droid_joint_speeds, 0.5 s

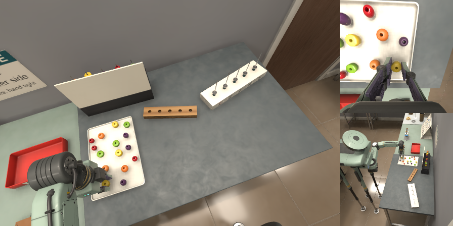R joints -103 97 81 106 -99 -97 88, 535 369 889, 0 0 -100, -100 3 0, 23. Torso joints 617. Base. Camera 382 125 1486, 48 -8 -88, -34 -94 -10

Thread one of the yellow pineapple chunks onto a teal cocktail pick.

[0.16, 0.13, -0.12, 0.16, -0.18, -0.03, -0.40, 0.83, 0.000, 0.000, 0.000, 0.000]
